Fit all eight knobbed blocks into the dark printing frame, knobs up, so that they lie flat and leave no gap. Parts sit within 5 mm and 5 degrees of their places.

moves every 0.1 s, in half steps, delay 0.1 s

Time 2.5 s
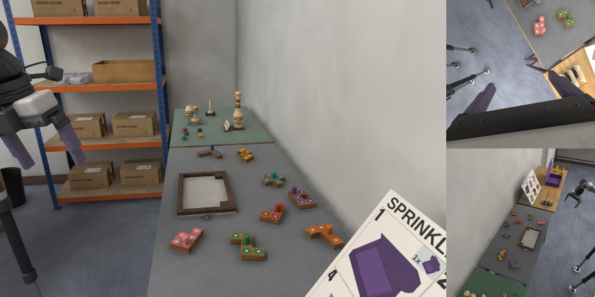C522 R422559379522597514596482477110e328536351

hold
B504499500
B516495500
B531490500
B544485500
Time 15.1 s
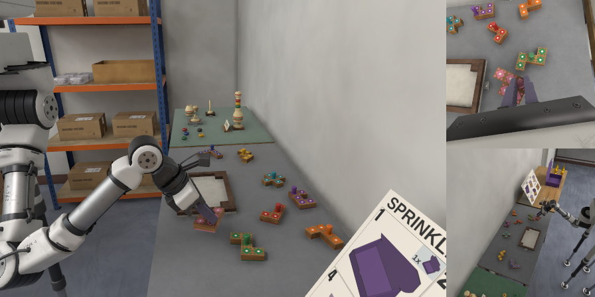C522 R493607407557580521535500406015e390616377

R485492536500532500500e509512514
R479494544500540500500e513498499
R473496551500546500500e523482483
R470498557500550500500e541472477
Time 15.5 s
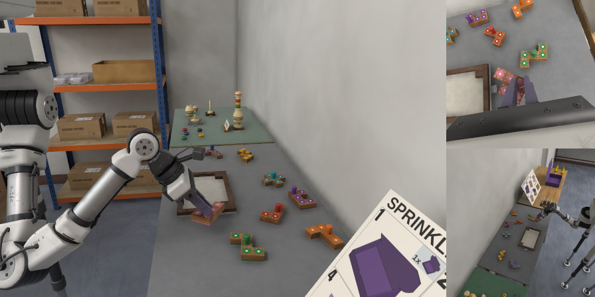C522 R490606414560580509514500401015e392617379

R469498560500554500500e566466481
R470500557500552500500e584464491
R477500546500542500500e581464495
R483500535500530500500e578434473
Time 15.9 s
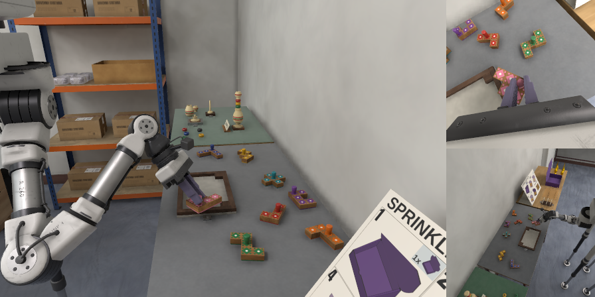C522 R484606426559580486477500403015e404611375

R485498529500526500500e587384445
R484498525500526500500e597354445
R483500529502528500500e609338473
R481502537502532500500e619330508
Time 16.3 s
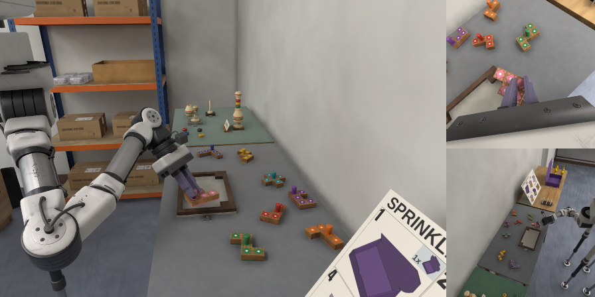C522 R480606433555579473457499410015e423589367

R478500542502538500500e619340543
R476500541502538500500e601374567
R477504538500534500500e578416570
R483518527500526500500e552448558
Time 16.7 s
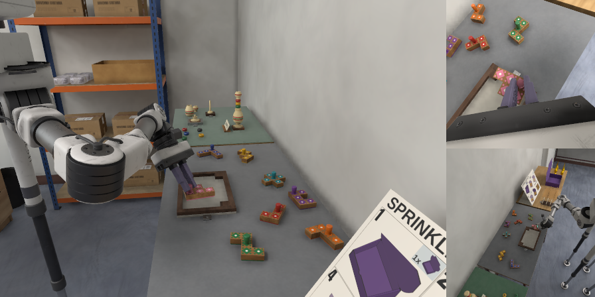C522 R476606441547579461436500423015e447557373

R490532518502516500500e530470538
R496532509502508500500e517476523
R499522504e509482514
R500510500e502490500
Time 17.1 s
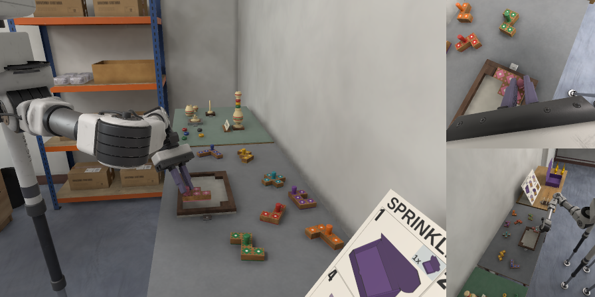C522 R473611445541579455426500433015e455549383

Re500494500
R500500500
hold
hold
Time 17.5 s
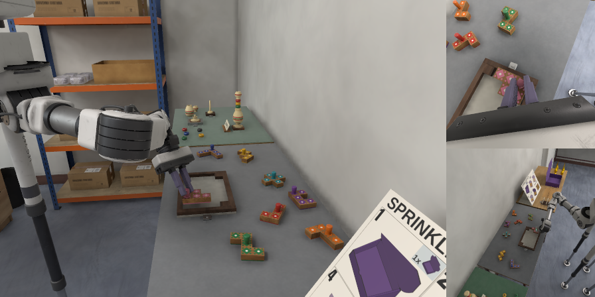C522 R473613445541580455426500433015e455547383

R500504502
R498508501e504492507
R497510503500498500500e506484510
R500510502e504490509
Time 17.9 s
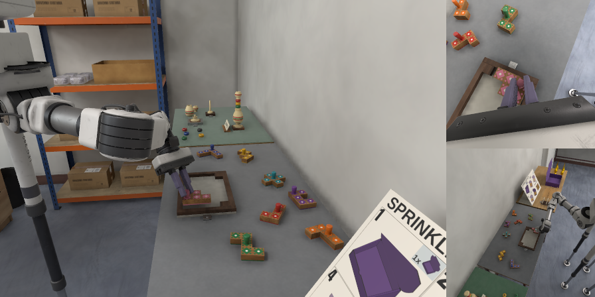C522 R473614445541580455426500433015e455547384

R500512500e502496507
R500512500e502498507
R500510500e503492505
R500512500e503494505
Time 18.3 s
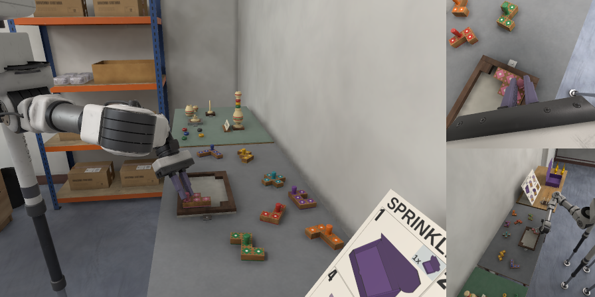C522 R473616446541580455427500432015e456545385

R500512500e503496505
R500512500e503496505
R500510500e504492509
R500508500
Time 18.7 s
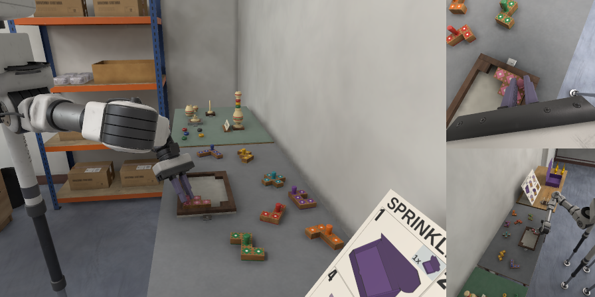C522 R473619446541580455427500432015e457544386

hold
R498504500
hold
hold
R500500500500500500500
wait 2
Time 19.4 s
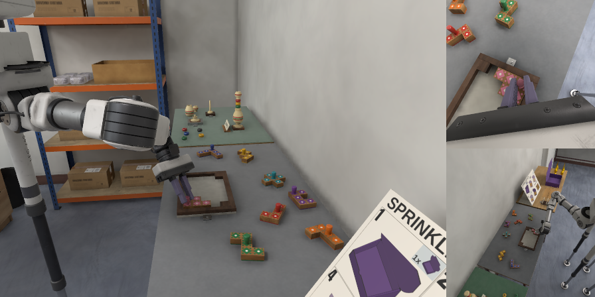C522 R473619446541579455427500432015e457543387

hold
R500500500500500500511
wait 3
R500492500e501486504
R500470500e501452506
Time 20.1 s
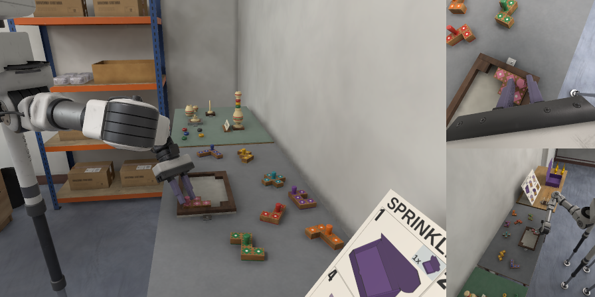C522 R473619446541579455427500432026e457543387

R503450497e494434499
R514450483
R533458465500498502512
R549464448
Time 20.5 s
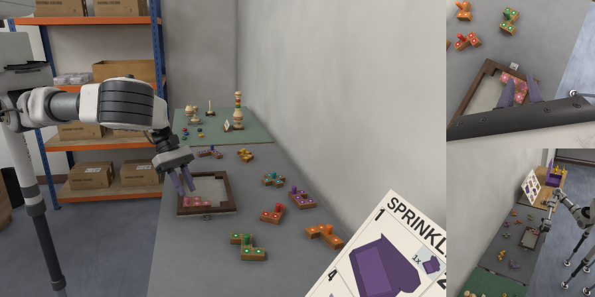C522 R474611444542579456427500432026e456533386

R560470436498496500500
R569482428499494498500
R574494421
R577508420500496500500
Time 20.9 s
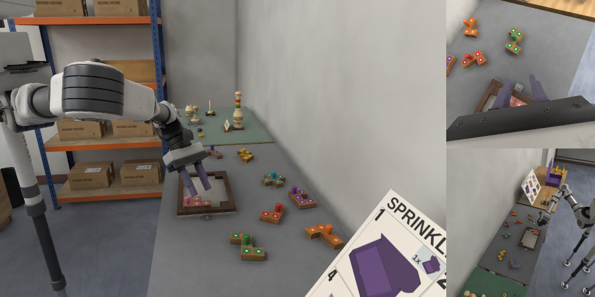C522 R486605432543579456429500430038e446525375

R576518422500494500500
R568522430499494498500
R558522440499496498500
R543518457500496500500
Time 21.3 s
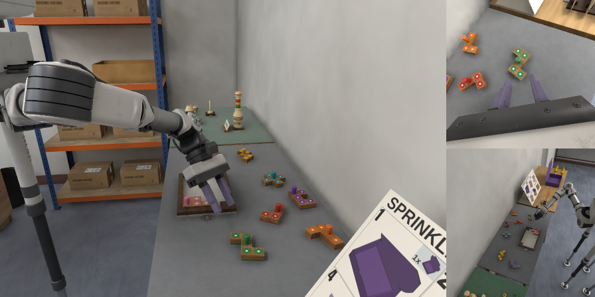C522 R502608415544579457431500428038e438525367

R527512472
R513506487
R503502495500500498500
R500500500
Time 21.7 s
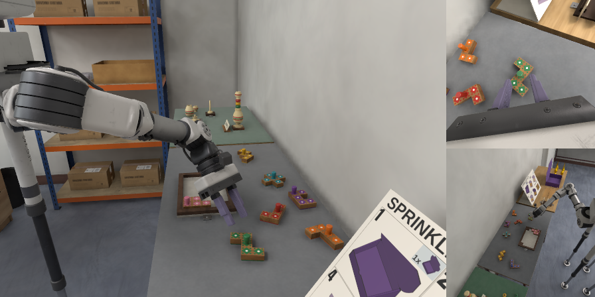C522 R509611408545579458432499426038e436527365

hold
hold
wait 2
R502500500
hold
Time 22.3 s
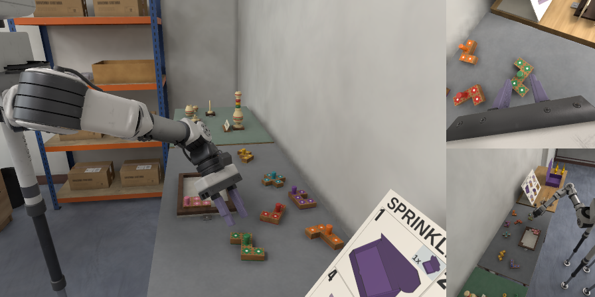C522 R509611408546579458432500426038e436527365

hold
hold
R507516496
R515532487500500500493
R521542482
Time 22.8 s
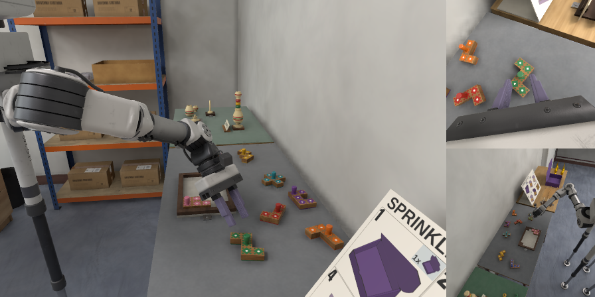C522 R509612408546579458432500426038e436528365

R521542480e508522502
R518534486
R510522492
R503510497
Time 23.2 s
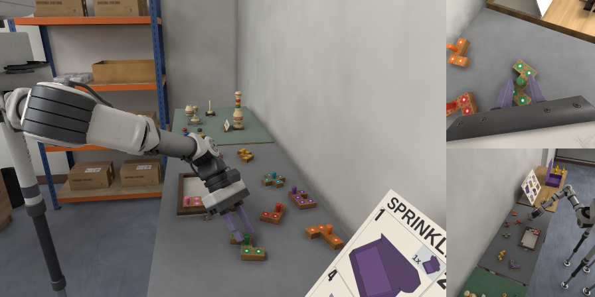C522 R514620404545579458432500426031e438533365

R500502498
hold
R500500500500500500469
hold
hold
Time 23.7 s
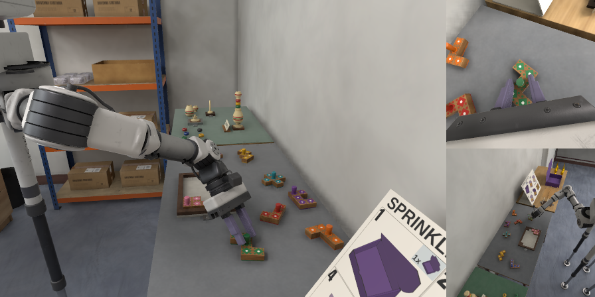C522 R514621404546579458432500426031e438534365

hold
hold
hold
R500496500
R500480500
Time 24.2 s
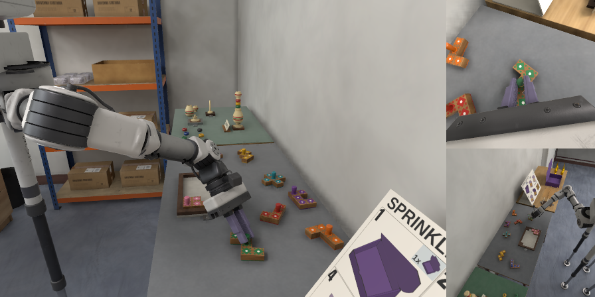C522 R514621404546579458432500426015e438534365

R500460500
R499440504
R499432506
R499454504
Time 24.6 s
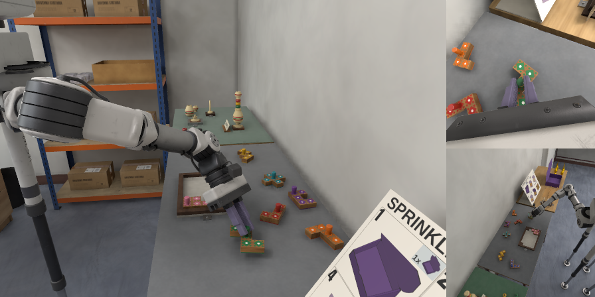C522 R514614404546579458432500426015e436529365

R500482502
hold
hold
R493494519500488500500
